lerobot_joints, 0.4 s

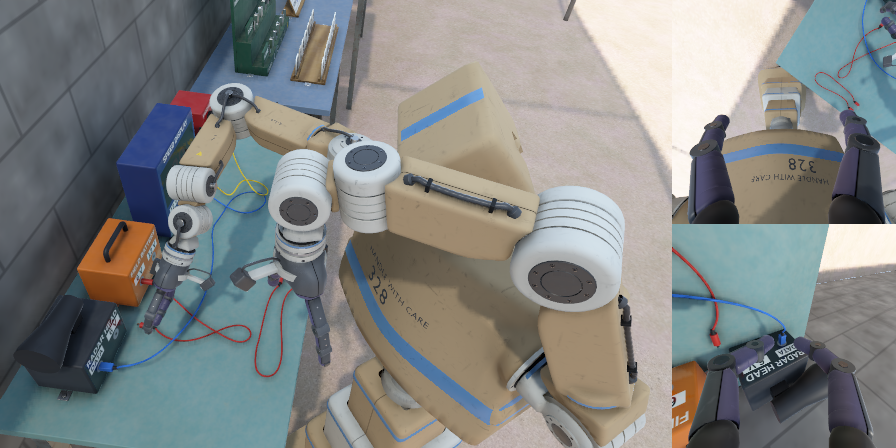R joints 91 71 -106 118 -41 -18 80, 444 -330 146, 54 25 -81, 51 67 55, 23, tips 0 -20 146, 0 19 147. L joints 165 -15 -126 79 -20 79 -54, 282 -29 452, 0 0 -100, 0 -100 0, 126, tips 0 75 146, 0 -74 147. Torso joints 558. Base. Camera 486 309 1037, -42 -57 -71, -85 53 8
{"right_j1.pos": 90.9, "right_j2.pos": 70.8, "right_j3.pos": -105.6, "right_j4.pos": 118.2, "right_j5.pos": -40.7, "right_j6.pos": -18.4, "right_j7.pos": 80.3, "right_grip.pos": 18, "right_thumb_x.pos": 0.0, "right_thumb_y.pos": -19.8, "right_thumb_z.pos": 146.3, "right_index_x.pos": 0.0, "right_index_y.pos": 19.3, "right_index_z.pos": 146.7, "left_j1.pos": 165.0, "left_j2.pos": -15.4, "left_j3.pos": -125.5, "left_j4.pos": 79.4, "left_j5.pos": -20.3, "left_j6.pos": 78.5, "left_j7.pos": -54.1, "left_grip.pos": 100, "left_thumb_x.pos": 0.0, "left_thumb_y.pos": 74.6, "left_thumb_z.pos": 146.0, "left_index_x.pos": 0.0, "left_index_y.pos": -74.0, "left_index_z.pos": 146.6, "t1.pos": 558.2, "forward.pos": 0.0, "left.pos": 0.0, "turn_left.pos": 0.0}

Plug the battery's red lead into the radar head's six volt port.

{"right_j1.pos": 108.3, "right_j2.pos": 54.6, "right_j3.pos": -106.2, "right_j4.pos": 123.2, "right_j5.pos": -75.3, "right_j6.pos": -7.3, "right_j7.pos": 92.1, "right_grip.pos": 18, "right_thumb_x.pos": 0.0, "right_thumb_y.pos": -20.4, "right_thumb_z.pos": 146.3, "right_index_x.pos": 0.0, "right_index_y.pos": 19.3, "right_index_z.pos": 146.7, "left_j1.pos": 164.9, "left_j2.pos": -15.4, "left_j3.pos": -125.3, "left_j4.pos": 79.8, "left_j5.pos": -20.4, "left_j6.pos": 78.1, "left_j7.pos": -53.9, "left_grip.pos": 100, "left_thumb_x.pos": 0.0, "left_thumb_y.pos": 74.6, "left_thumb_z.pos": 146.0, "left_index_x.pos": 0.0, "left_index_y.pos": -74.0, "left_index_z.pos": 146.6, "t1.pos": 560.2, "forward.pos": 0.0, "left.pos": -0.1, "turn_left.pos": 0.0}
